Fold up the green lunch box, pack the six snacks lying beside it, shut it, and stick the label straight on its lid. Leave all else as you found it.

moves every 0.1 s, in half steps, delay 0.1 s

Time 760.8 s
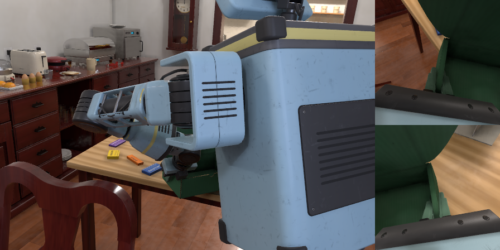C519 R543643539474578557590498544009e613563546 L493642515473578556591501542009e442567459

B540516450
B547519440
B552521433
B555522430
B556521430
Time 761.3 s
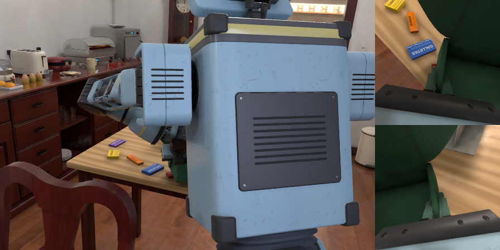C519 R549644561487578561597498524009e618563551 L495643547486578561598500522009e434567500

B553520434
R502500501502500501500 B547518441
B539516450
B529512462
B518508476
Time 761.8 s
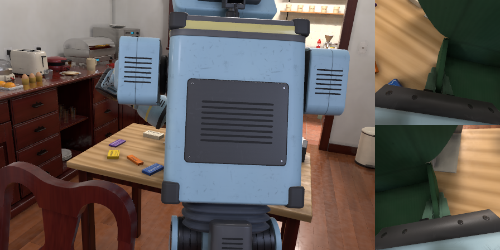C519 R560644582501578562600498501009e626563556 L505643581500578562600500499009e434567550

B507503490
B500503497
B500506496
B502511492
B503517488
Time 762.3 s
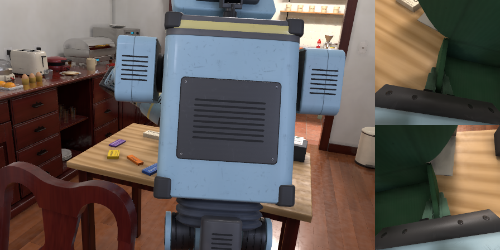C519 R561643583503578563600498497009e627563556 L506642584502578563600501495009e435567560

B505521484
B506524481
B506528479
B506531477
B507533475
